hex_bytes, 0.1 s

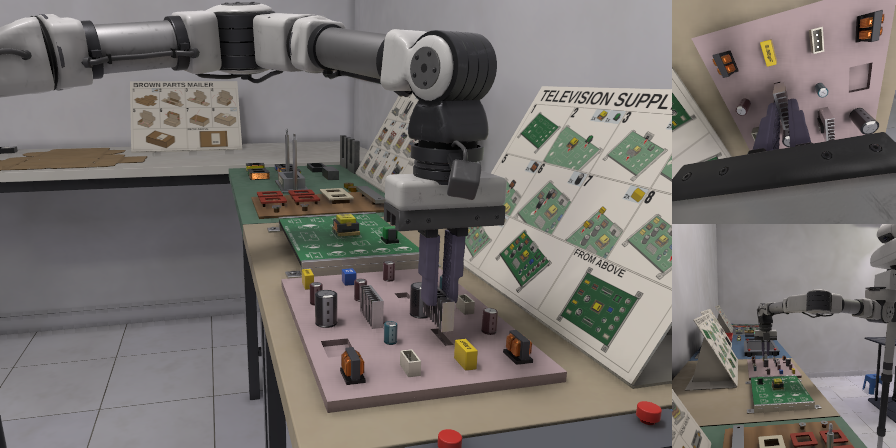R 107 215 550, 0 100 0, -97 0 -22, 12. Base. Camera 279, 0 25 97, 100 0 0

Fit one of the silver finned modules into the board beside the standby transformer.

7A37EC79880480272EFFF800800800
